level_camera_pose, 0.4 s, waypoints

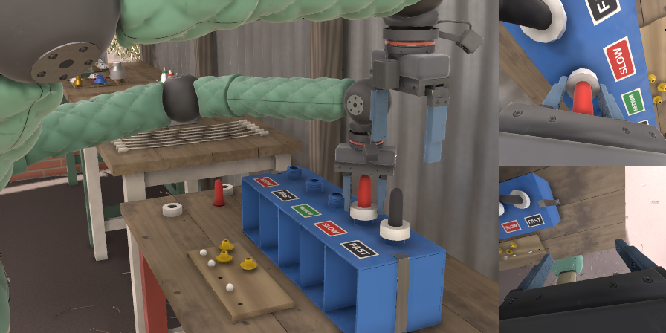R 205 212 794, 0 100 0, 37 0 -93, 110. L 217 426 1114, 0 100 0, -95 0 32, 52. Base. Camera 611, -1 29 96, 100 2 0
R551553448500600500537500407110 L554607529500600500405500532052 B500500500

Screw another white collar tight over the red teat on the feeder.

L554607529500600500406500535067
